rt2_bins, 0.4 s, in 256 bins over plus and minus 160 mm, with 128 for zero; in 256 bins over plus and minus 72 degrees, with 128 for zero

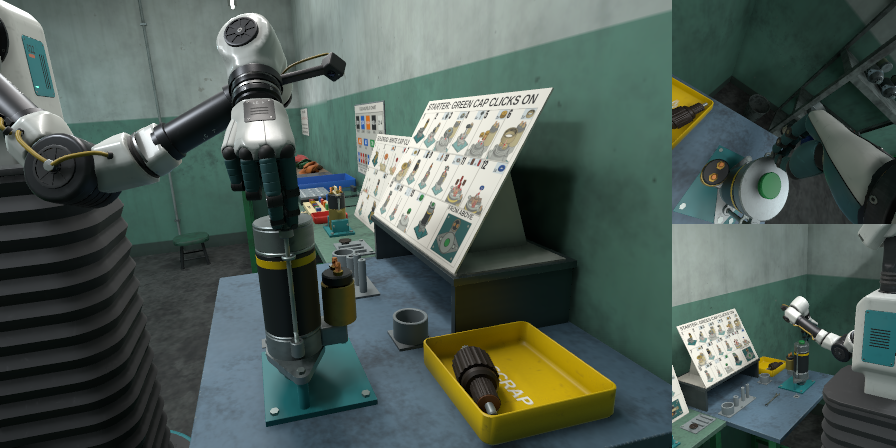R 489 -500 251, 1 0 -100, -5 -100 0, 0, tips 14 38 124, 25 51 126, 7 53 125, -10 43 56, -22 41 51. Base. Camera 461 -972 361, 18 95 -25, 98 -20 -7

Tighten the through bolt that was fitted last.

0 129 128 128 128 128 106 255 129 129 128 128 128 128 128 128 128 128 128 128 128 128 128 128 128 128
